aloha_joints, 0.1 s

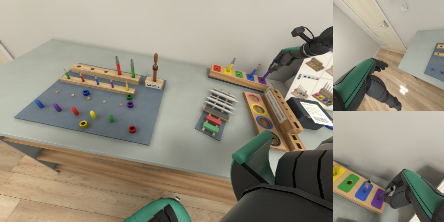R joints 124 101 -99 55 86 -60 5, 359 -819 916, 13 10 -99, 65 -76 1, 2, tips 15 34 124, 16 57 126, 6 45 63, -10 43 56, -22 42 51. L joints 146 48 -76 81 83 -115 45, 484 287 1290, 0 0 -100, -95 -30 0, 96, tips 15 12 123, 21 -106 124, 4 -106 125, -13 -107 122, -28 -104 102. Torso joints 171. Base. Head -32 39. Camera 165 -46 1209, 50 -42 -76, -52 -84 12
[2.546, 0.839, -1.329, 1.419, 1.442, -2.015, 0.778, 1.00, 0.015, 0.012, 0.123, 0.021, -0.106, 0.124, 0.004, -0.106, 0.125, -0.013, -0.107, 0.122, -0.028, -0.104, 0.102, 2.172, 1.764, -1.732, 0.965, 1.501, -1.039, 0.087, 0.02, 0.015, 0.034, 0.124, 0.016, 0.057, 0.126, 0.006, 0.045, 0.063, -0.010, 0.043, 0.056, -0.022, 0.042, 0.051, 0.171, 0.000, 0.000, 0.000, -0.566, 0.683]

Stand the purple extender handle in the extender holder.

[2.546, 0.839, -1.329, 1.419, 1.442, -2.016, 0.778, 1.00, 0.015, 0.012, 0.123, 0.021, -0.106, 0.124, 0.004, -0.106, 0.125, -0.013, -0.107, 0.122, -0.028, -0.104, 0.102, 2.169, 1.765, -1.739, 0.966, 1.507, -1.031, 0.086, 0.01, 0.016, 0.044, 0.121, 0.018, 0.046, 0.123, 0.006, 0.045, 0.063, -0.010, 0.043, 0.056, -0.021, 0.042, 0.052, 0.171, 0.000, 0.000, 0.000, -0.566, 0.681]
